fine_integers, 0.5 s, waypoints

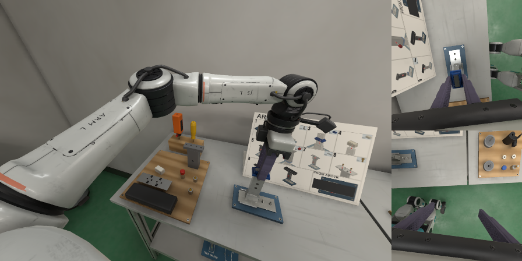R 344 -374 271, 0 0 -100, 0 -100 0, 128. L 504 3 162, 0 1 -100, -98 -20 0, 31. Base. Head 30 32. Camera 148 44 498, 74 42 -53, 49 -87 0
34372,-37448,27091,-31415,20,-4,12800,50365,280,16219,-24260,19860,65,3074,0,0,0,5163,5574

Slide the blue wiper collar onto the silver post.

34368,-37454,27082,-31415,20,-4,12800,50386,269,9584,-24173,19966,65,36,0,1,1,5136,5582
